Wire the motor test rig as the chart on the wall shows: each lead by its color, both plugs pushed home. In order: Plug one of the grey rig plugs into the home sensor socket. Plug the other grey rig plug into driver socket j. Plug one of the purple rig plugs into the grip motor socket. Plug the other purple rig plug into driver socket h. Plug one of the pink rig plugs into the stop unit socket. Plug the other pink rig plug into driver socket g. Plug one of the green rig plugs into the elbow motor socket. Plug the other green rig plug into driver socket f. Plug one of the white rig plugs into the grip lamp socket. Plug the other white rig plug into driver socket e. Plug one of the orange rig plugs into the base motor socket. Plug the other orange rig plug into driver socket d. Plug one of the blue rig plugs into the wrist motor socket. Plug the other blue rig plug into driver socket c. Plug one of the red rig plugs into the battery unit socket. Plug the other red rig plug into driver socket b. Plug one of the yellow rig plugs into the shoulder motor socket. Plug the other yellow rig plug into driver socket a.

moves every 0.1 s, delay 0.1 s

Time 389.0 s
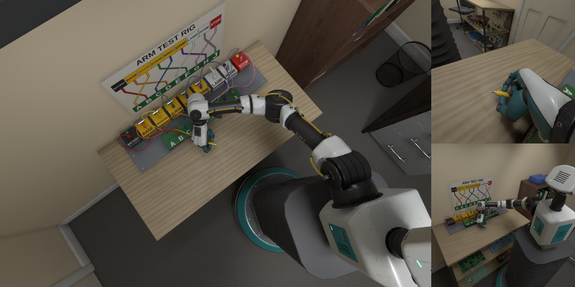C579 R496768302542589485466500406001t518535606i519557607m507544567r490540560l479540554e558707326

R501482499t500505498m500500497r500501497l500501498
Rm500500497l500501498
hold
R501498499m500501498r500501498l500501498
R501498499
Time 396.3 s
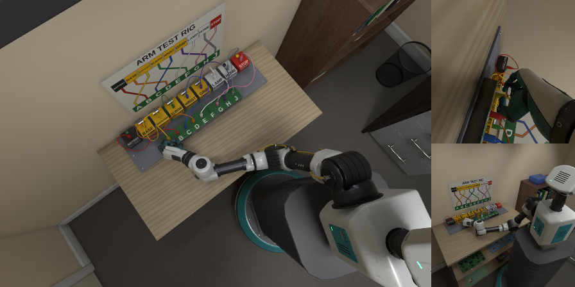C579 R449758303472545585404489474009t516530606i518564608m507544564r490542557l478541552e564741280

R503461457m500499507r500499506l501499504
R498460450m500500505
R494465446m500500503r500499505l500500502
R490470444r500500502
R488474442m499500501r500500502l500500502
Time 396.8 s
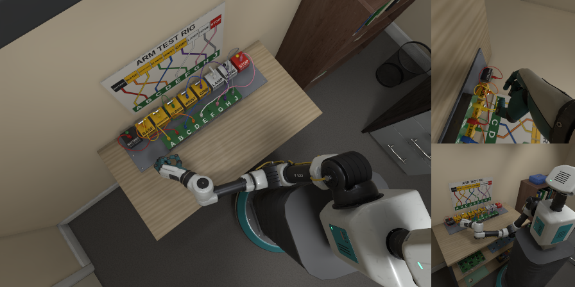C579 R448741279472544585404489474011t517529606i517566608m507543573r490540564l478539557e558741256

R485478442
R484481442l501500502
R486485453
R490489464
R495494480
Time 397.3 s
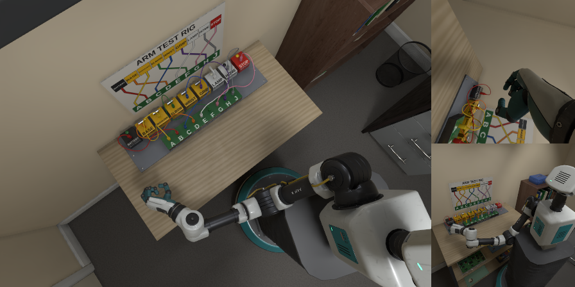C579 R440732252472544585404490474011t517529606i517566608m506543574r490540566l479539559e549733236

R499496490
R500497496
hold
hold
hold
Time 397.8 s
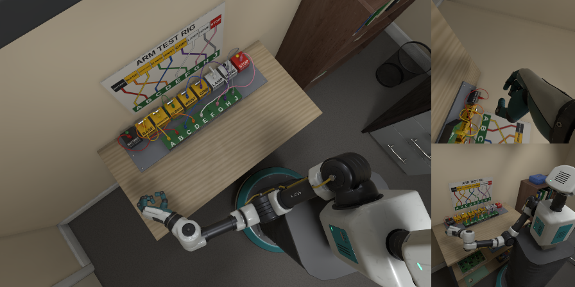C579 R439731248472544585404489474011t517529606i517566608m506543574r490540566l479539559e548731234

hold
R502498500
R502499501
hold
hold
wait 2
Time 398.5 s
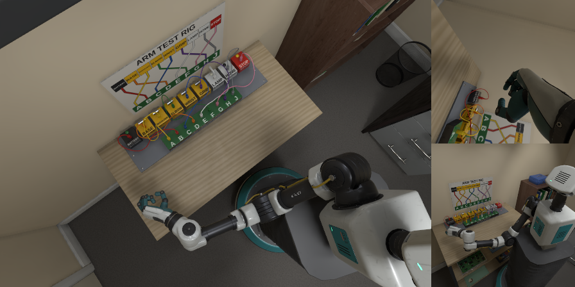C579 R439731248472544585404489474011t517529606i517566608m506543574r490540566l479539559e549732234

hold
hold
hold
hold
hold
